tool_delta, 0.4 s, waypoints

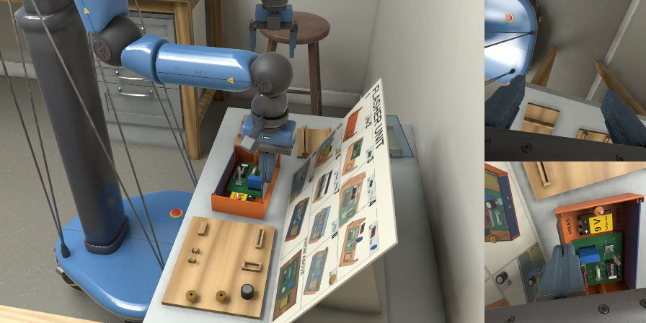R 50 607 728, 0 100 0, -97 0 26, 1. L 81 558 1188, 0 100 0, 100 0 -5, 94. Base. Camera 695, 0 62 79, 100 0 0

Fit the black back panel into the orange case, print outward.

R500500504500500500499 L500500500 B500500500
